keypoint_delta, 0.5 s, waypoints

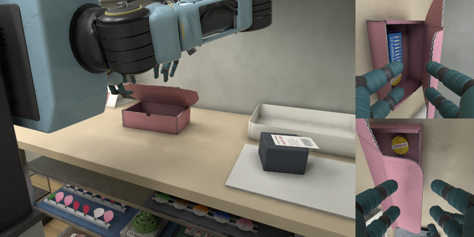R -47 134 879, -21 95 24, -35 16 -92, 38, tips 19 -27 131, 19 27 131, -19 27 131, -19 -27 131. L -184 178 881, 28 59 76, 20 -81 56, 25, tips 19 21 131, 19 -21 131, -19 -21 131, -19 21 131. Base. Camera 1223, 0 33 95, 100 -1 0

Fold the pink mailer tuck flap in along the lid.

R485559406519475542524498557t500500500i500498500m500500500r500500500 L503497504499503498501496503t500500500i500500500m500500500r500500500 B500500500
